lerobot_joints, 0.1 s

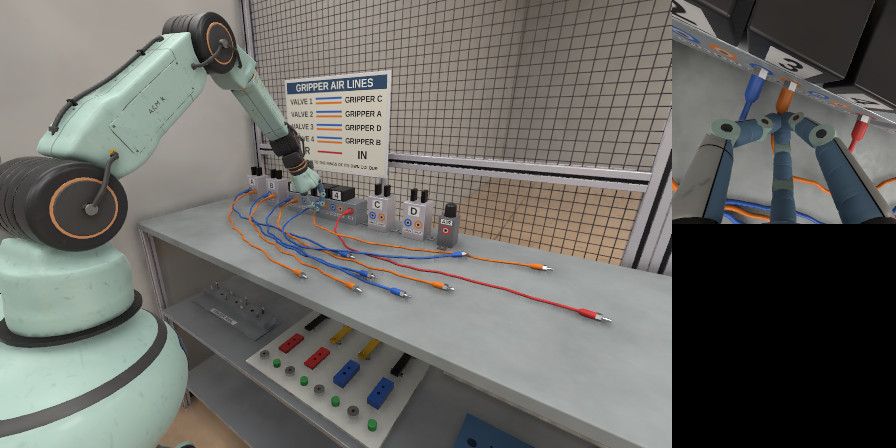R joints -14 39 86 -30 27 133, 645 120 56, 43 -9 -90, -10 -99 5, 0, tips 0 -11 144, 5 -1 148, -5 0 148. Torso joints 286. Base. Camera -121 -554 366, 74 58 -34, 61 -79 -2
{"j1.pos": -14.4, "j2.pos": 39.1, "j3.pos": 86.2, "j4.pos": -29.6, "j5.pos": 26.7, "j6.pos": 133.4, "grip.pos": 0, "thumb_x.pos": 0.0, "thumb_y.pos": -10.8, "thumb_z.pos": 144.4, "index_x.pos": 4.6, "index_y.pos": -1.3, "index_z.pos": 148.0, "middle_x.pos": -4.7, "middle_y.pos": 0.5, "middle_z.pos": 148.0, "t1.pos": 286.3, "forward.pos": 0.0, "left.pos": 0.0, "turn_left.pos": 0.0}

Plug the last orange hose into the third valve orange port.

{"j1.pos": -14.6, "j2.pos": 38.2, "j3.pos": 88.2, "j4.pos": -31.4, "j5.pos": 25.6, "j6.pos": 135.5, "grip.pos": 28, "thumb_x.pos": 0.0, "thumb_y.pos": 10.8, "thumb_z.pos": 129.8, "index_x.pos": -32.3, "index_y.pos": -18.2, "index_z.pos": 113.1, "middle_x.pos": 31.3, "middle_y.pos": -18.2, "middle_z.pos": 113.1, "t1.pos": 286.4, "forward.pos": 0.1, "left.pos": 0.0, "turn_left.pos": 0.0}
